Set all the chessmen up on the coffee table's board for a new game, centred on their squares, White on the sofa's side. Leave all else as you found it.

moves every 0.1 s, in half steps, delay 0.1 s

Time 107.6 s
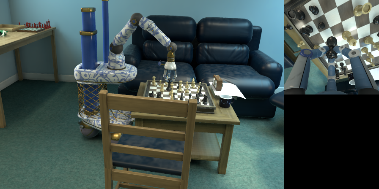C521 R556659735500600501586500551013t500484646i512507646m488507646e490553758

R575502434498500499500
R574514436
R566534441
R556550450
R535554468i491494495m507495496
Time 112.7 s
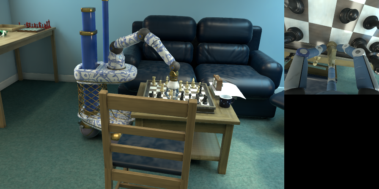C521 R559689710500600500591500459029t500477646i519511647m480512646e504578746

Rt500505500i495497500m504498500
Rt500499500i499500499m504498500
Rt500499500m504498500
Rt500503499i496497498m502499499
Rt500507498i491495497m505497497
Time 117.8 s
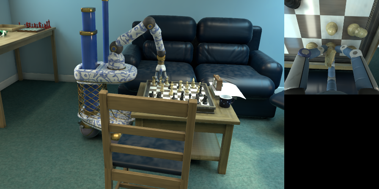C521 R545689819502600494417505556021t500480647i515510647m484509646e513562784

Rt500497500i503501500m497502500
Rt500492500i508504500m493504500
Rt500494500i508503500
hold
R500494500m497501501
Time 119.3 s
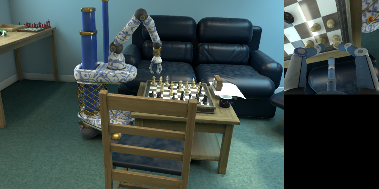C521 R533672821501600499440502580039t500472647i524514646m476513646e497547784

R489516502
hold
R500500500
hold
R502504501
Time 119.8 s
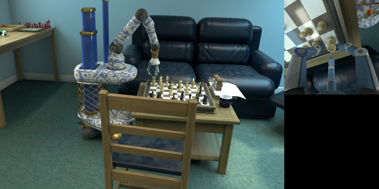C521 R530676822500600500448500585039t500472647i524514646m476513646e498547786

R502514501
R502524501
R499524502
R499520502t500504500i497498500m503499500
R500514500t500506500i496498500m504498500
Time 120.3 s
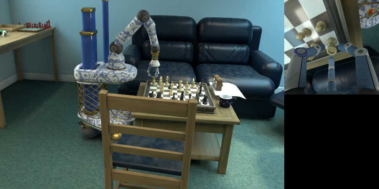C521 R530680822500600500448500585039t500472647i524514646m476513646e501549787

R500510500i496498500
R500504500t500505500i496498500m504498500
Rt500505500i496498500m504498500
Rt500505500i496498500
Rt500506500i496497500m504498500
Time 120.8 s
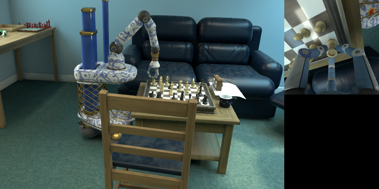C521 R530682822500600500448500585026t500480647i519511647m481511646e503551788

Rt500502499i498498499m502499499
Rt500505497i494496496m506496497
R500498500t500508495i490494494m510494495
R501494498t500508496i490494495
R503492492
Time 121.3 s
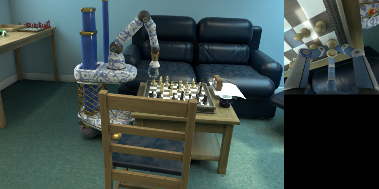C521 R531682822500600500448500585023t500482646i517510646m482510646e503551788

R504496489
R504502489t500505498i494496497m506497497
R503506492t500501500i499499500m501499500
R501506496t500499500i501500500m499500500
Rt500499500i501501500m499501500
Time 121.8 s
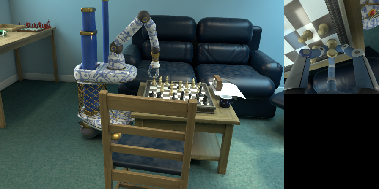C521 R531682820500600500448500585024t500481647i518511646m482510646e502551786

R500502500t500498500i502501500m498501500
Rt500498500m498501500
Rt500493500i505503500m495503500
Ri504502500m496502500
Rt500495500
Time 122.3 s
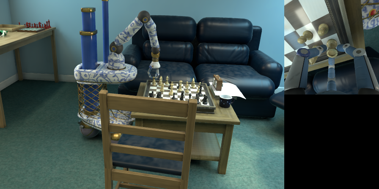C521 R531682820500600500448500585033t500476647i521513646m478513646e503551786

R500498500i501500500
R501482498500502500500t500498500i501501500m499501500
R503462492500504500500
R508444471502516494500
R516436444503530491500i501500500
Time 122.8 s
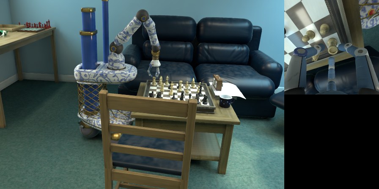C521 R532677819501600500450500587040t500472647i524514647m476514647e500549785

R522450416505544487500
R526474399506554483500
R528494393509558482500
R529506391512560483500
R529514391514560484500
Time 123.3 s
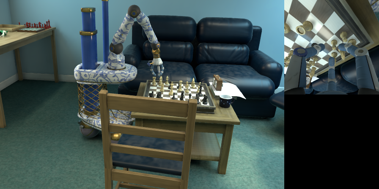C521 R539669795516599503492498600041t500472647i525514647m476514647e484541778

R528516393514556484500
R522520415511546487500
R515526442508532490500
R508520471504516495500
hold
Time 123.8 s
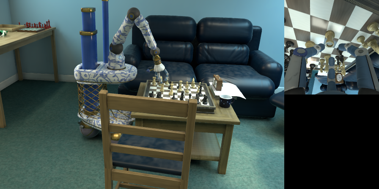C521 R544674773528596505532486594041t500472647i525514647m476514647e483545767

hold
hold
R502514501
R502530501
R501534503
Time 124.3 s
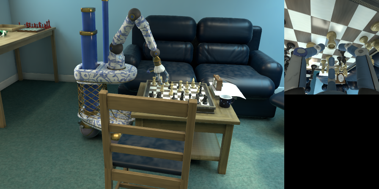C521 R545677772528596505532485594041t500472647i525514647m476514647e485546766

R499526502t500503500i498499500m502499500
R499518502t500505500i496498500m504497500
R500510500t500505500
R500504500t500505500i496497500m504498500
Rt500505500i496497500m504498500
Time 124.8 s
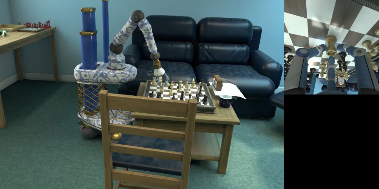C521 R545682772529596505532486594032t500477647i521512647m479512647e491549768

Rt500505500i496497500m504498500
Rt500505500i495498500m504497500
Rt500502499i498499499m502499499
Rt500505498i494497497m506496497
R500498500t500508496i490494495m511494495
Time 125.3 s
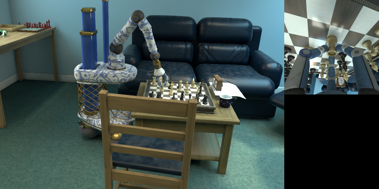C521 R545682772528596505532486594025t500481647i518510647m481511647e491549768

R502482501i490494495
R504460501
R515432505500502500500m509495496
R528414512500504500500
R548414521500506500500
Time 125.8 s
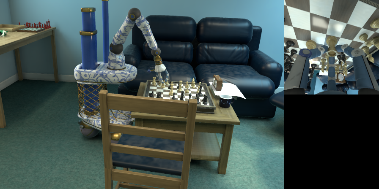C521 R547672773528596504533486593023t500481646i518510646m483510646e485545767

R566424528500508500500
R583442536500508500500
R589460541500510500500
R595476543503512499500
R597486544501512498500
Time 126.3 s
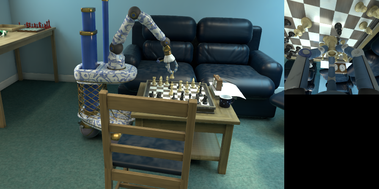C521 R566656782528596502540486590023t500481646i518510646m483510646e485543773

R599492542500512500500
R601494545498512499500
R601496545499512497500e568548523
R598496546499512497500
R599496542501512498500
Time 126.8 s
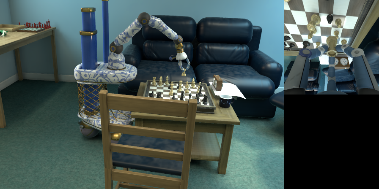C521 R593654794528596499550486585023t500481646i518510646m483510646e503553778

R599496544501512498500
R599496542499512497500
R601498543499512496500
R596514541499510496500
R586534538499510497500
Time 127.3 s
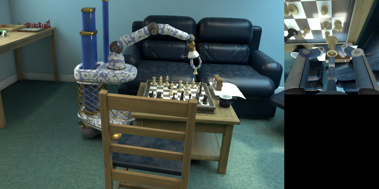C521 R619653805528596497559486579023t500481646i518510646m483510646e522573789

R561564526
R533588514499504497500
R515582501
R506564500
R501534498
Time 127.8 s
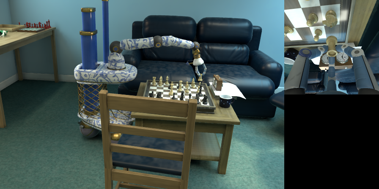C521 R630670810528596495563486577023t500481646i518510646m483510646e532600801

R500512500
R500500500501500498500
hold
hold
R498516499
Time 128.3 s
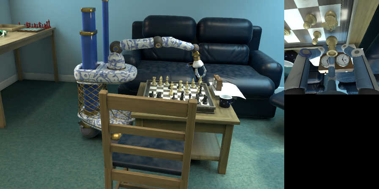C521 R630673810529596495562485577023t500481646i518510646m483510646e532601801

R497532501501500503500
R499536502
R499532502501500503500t500505498i492496497m506496497
R498520499t500502499i497499499m502499499
R500512500t500499500i501500500m499500500
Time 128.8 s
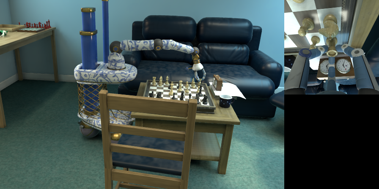C521 R629681810527596496563486577023t500481647i518510647m483510646e533606801

Rt500499500i501501500m499501500
Rt500498500i502501500m499501500
Rt500498500i502501500m498501500
Rt500494500i505503500m496503500
Rt500493500m495503500
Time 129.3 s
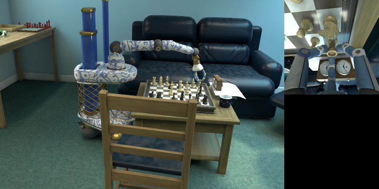C521 R629682811527596496563486577029t500478647i520511647m480512647e533608802

hold
Rt500502500i498499500m501499500
R499488497t500502499i498499499m502499499
R499472496t500505499i494497498m506496498
R495452479502504501500t500503500i497499500m503498500
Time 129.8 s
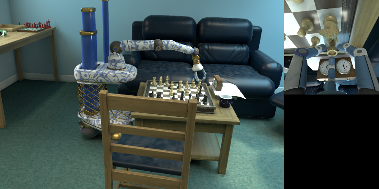C521 R629680810527596496563486577034t500475646i522512646m478513646e533607801

R490440458501508503500t500501500i499499500m501499500
R483452434502512507500i501501501m499501501
R479478416501514509500t500501500i499500500m501500500
R479498405503516510500t500504499i495497498m505497498
R476504402503518510500t500499500i500500501m499500500
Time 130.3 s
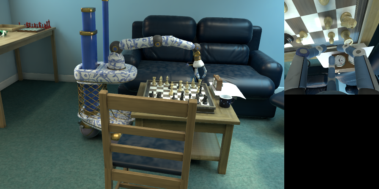C521 R625670795522597495570488570029t500478646i520512646m481512646e531597793

R478508403501518509500t500501500i499499500m501499500
R477510406501516509500t500503499i496498499m504498499
R482516427502512507500t500499501i501500500m499501501
R488522451501510504500t500499501m498501501
R494518476i502501501m498501501
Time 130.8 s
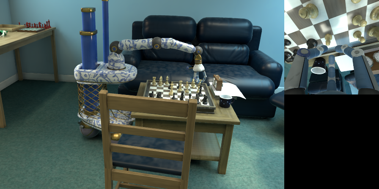C521 R620673772515599494580491560024t500479646i517510646m483510646e530600782

R497510490
hold
hold
R501516503
R502530505
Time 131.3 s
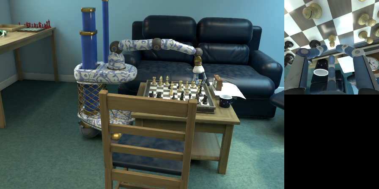C521 R619676770514599494581492558027t500478647i519510646m482511646e530601781

R502536505
R501530503t500503500i498499500m502499500
R500522500t500505500i496498500m504498500
R500512500t500505500i496498500m504498500
R501504498t500505500i496498500m504498500
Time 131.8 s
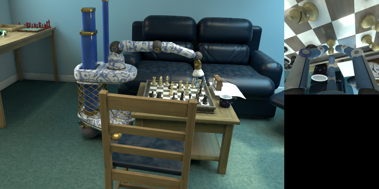C521 R620684771514599494581492558021t500482647i516509647m484510646e531607782

Rt500505500i496498500m504497500
R500500500t500505500i496498500m504497500
Rt500505500i496497500m504497500
Rt500501499i499499499m501499499
Rt500504498i495497497m505497497
Rt500507495i491495494m509494494
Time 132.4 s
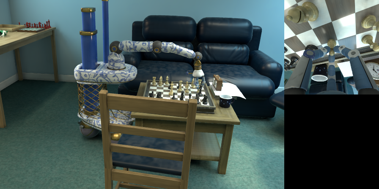C521 R620684771514599494581492558012t500487647i512507647m488507647e531607782

Rt500508496i490494495m510494495
R500496500i491495495
R497482501
R492466505m509495495
R472448518500502500500e480414478
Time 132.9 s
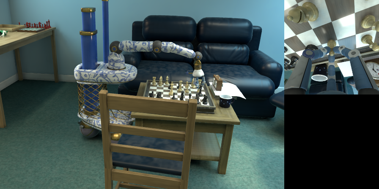C521 R620682771514599494581492558009t500488646i511507646m489506646e531605782

R452440532
R436442543500502500500
R423456549502504501500
R418468551501504503500
R415476552501504503500
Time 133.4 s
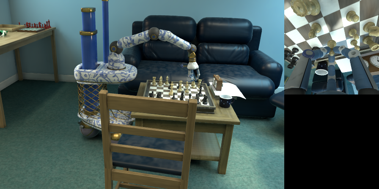C521 R607670779515599493582492556009t500488646i511507646m489506646e522578778

R416484555501504503500
R414488554501504503500
R414500554501504503500
R416512555499504502500
R427534548499504502500
